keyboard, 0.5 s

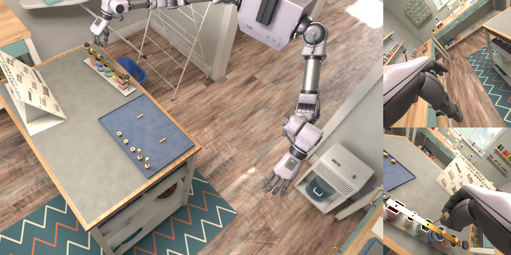R -386 1048 1252, 2 100 2, -67 2 -74, 8, tips 15 35 124, 21 58 125, 5 58 125, -12 42 56, -28 40 51. L 417 1000 478, 0 100 0, 63 0 78, 96, tips 15 12 123, 26 -105 124, 5 -106 125, -16 -106 122, -40 -102 103. Base. Camera 1292, 7 82 57, 100 -9 0

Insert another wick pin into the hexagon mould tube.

R> f20 s1 x8 B 1 1 0.0
